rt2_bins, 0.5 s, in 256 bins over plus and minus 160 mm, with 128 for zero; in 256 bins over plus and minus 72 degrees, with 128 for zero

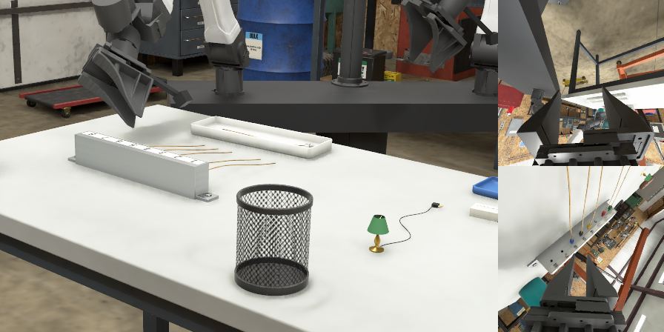R 575 -504 72, 91 -10 -39, 39 51 77, 22. L 270 68 109, 4 -62 -78, 97 21 -13, 75. Camera 1857 -494 389, -95 13 -30, 13 99 3

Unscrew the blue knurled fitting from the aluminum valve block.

0 140 115 107 133 128 119 182 128 128 128 128 128 128 0
